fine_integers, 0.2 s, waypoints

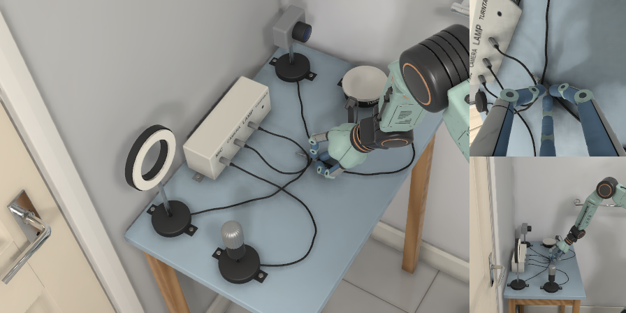R 461 -410 19, 62 -14 -77, -76 16 -63, 9, tips 0 -14 146, 10 6 145, -11 6 145. Base. Camera 193 566 1380, 26 -55 -79, -95 -28 -12
46076,-40958,1912,-16448,20401,-7316,923,0,-1386,14561,1012,566,14485,-1084,598,14480,0,0,0

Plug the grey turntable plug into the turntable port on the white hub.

46170,-40926,1412,-16442,20406,-7324,626,0,-1169,14631,888,568,14656,-974,594,14648,8,-1,1
